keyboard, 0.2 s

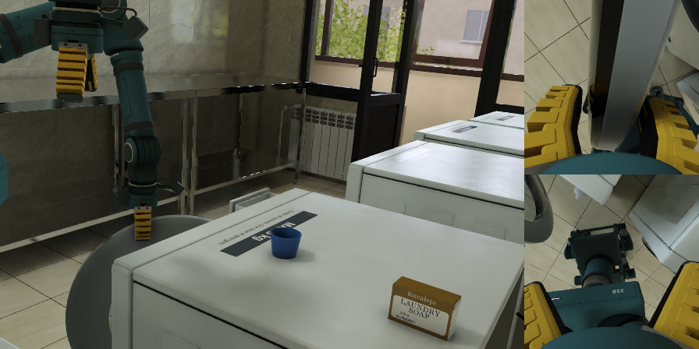R -262 111 775, 0 100 0, 16 0 -99, 87. L -254 481 1180, 0 100 0, 26 0 -97, 51. Camera 1252, 2 26 96, 100 -7 0

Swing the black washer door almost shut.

L> d4 s13 q2 x1
